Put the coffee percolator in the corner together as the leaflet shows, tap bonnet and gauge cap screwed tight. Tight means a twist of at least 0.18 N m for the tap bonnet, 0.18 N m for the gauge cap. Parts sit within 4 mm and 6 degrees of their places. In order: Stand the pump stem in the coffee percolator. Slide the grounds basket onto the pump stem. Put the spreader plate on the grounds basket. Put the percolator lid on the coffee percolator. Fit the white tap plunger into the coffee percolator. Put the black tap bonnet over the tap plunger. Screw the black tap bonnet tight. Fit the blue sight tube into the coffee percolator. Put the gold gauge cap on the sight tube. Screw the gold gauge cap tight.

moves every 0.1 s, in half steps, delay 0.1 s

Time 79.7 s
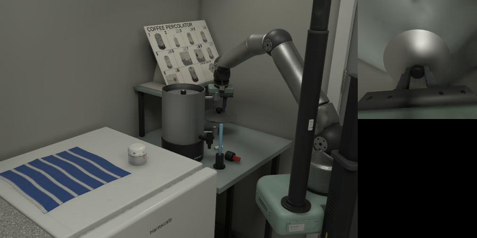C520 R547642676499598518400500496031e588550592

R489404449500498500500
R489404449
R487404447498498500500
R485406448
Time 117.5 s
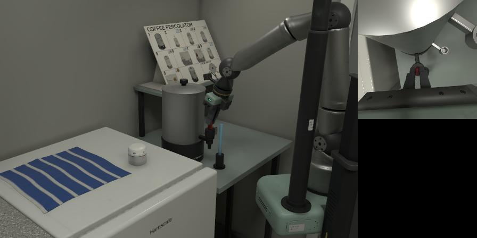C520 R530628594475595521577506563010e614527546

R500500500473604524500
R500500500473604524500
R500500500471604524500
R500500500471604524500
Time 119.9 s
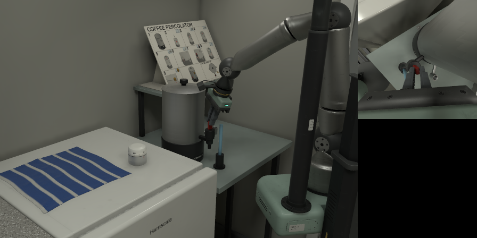C520 R531628594475595521465471589011e614527546

R500506502480584519500
R500506502491542509500
hold
hold
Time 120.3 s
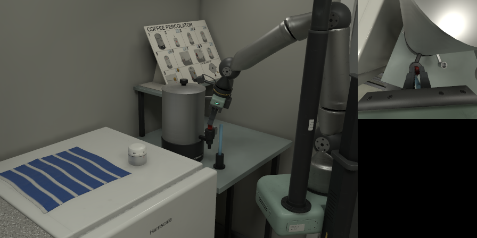C520 R531628594476595521524484596010e614527546

R500506502500498500515
hold
hold
hold
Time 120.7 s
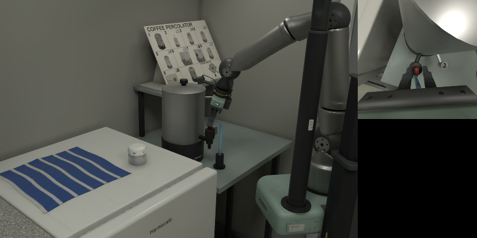C520 R531629594476595521524485596025e614527546

R500500500502494500500
R498500500511458492500
R500498500524416481500
R500500500529398476500
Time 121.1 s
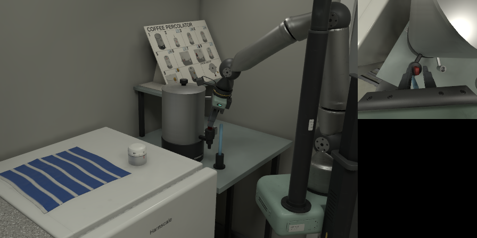C520 R531629594475594521500478598025e614527546

R500500500527394476500
R500500500527392476500
R500500500529394476500
R500500500529394476500
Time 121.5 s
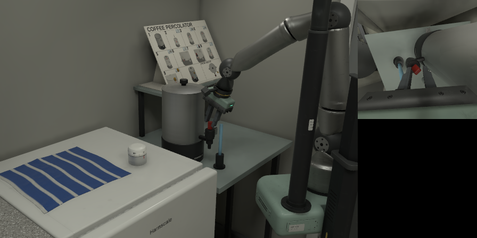C520 R531628594475594521426467559025e614527546

R500500500527392476500
R500500500527392476500
R500500500529394476500
R500500500529394476500
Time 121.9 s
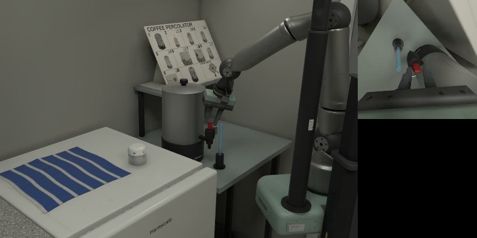C520 R531629594475594521405480478025e614527546

R500500500529392476500
R500500500529392476500
R500500500527398476483
R500500500518436483500
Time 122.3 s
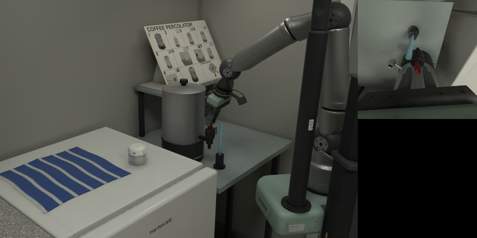C520 R531629594475594521452507413025e614527546

R500500502505478495500
hold
R500500502500504500500
R500500502493534507500
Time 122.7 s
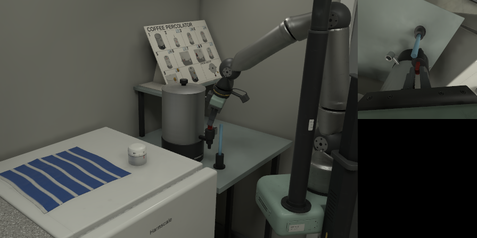C520 R531629594475595521470513406010e614527546

R500500502484570514500
R500500502478586519500
R500500502479588521495
R500500502479588521495
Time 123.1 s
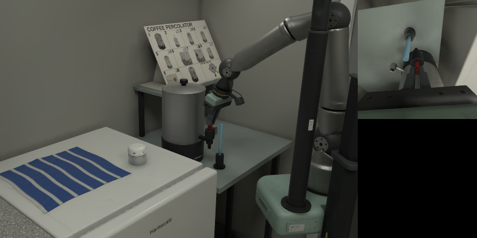C520 R531629594475595521426496433010e614527546

R500500502477588521495
R500500502475588522500
R500500500475588522500
R500500500477588521500
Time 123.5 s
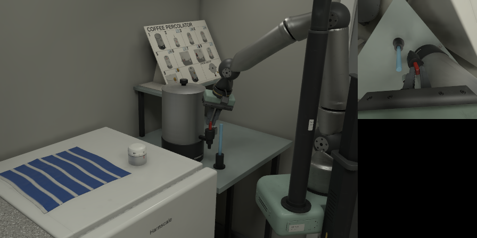C520 R531629594476595522403477495011e614527546

R500498500477584521500
R500498500484554516500
R498500500495522509500
hold
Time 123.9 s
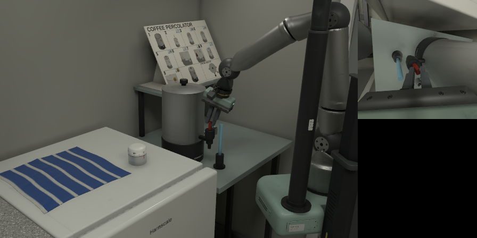C520 R531629594476595520415469543013e614527546

hold
R500500502500504502515
hold
hold
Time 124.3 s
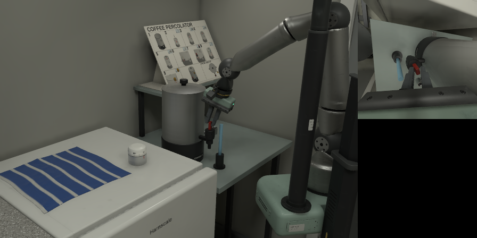C520 R531629594476595521416469544028e614527546

hold
hold
hold
R507472493500502500506
R516448488497508496500
